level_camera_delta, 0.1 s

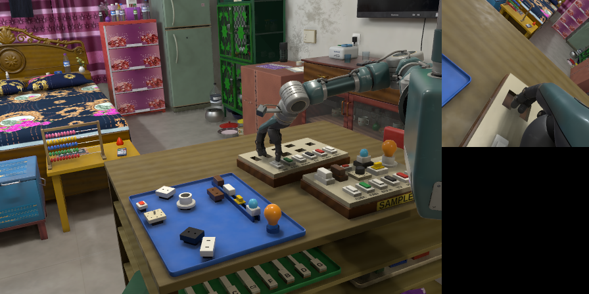R 127 458 1211, 0 100 -4, -50 3 87, 64, tips 14 6 123, 24 85 126, 6 85 126, -10 40 66, -21 39 59. Base. Camera 528, -2 33 94, 100 6 0

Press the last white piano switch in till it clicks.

R505511500505501500495t503505502i500501500m500501500r500500500l500500500 B500500500
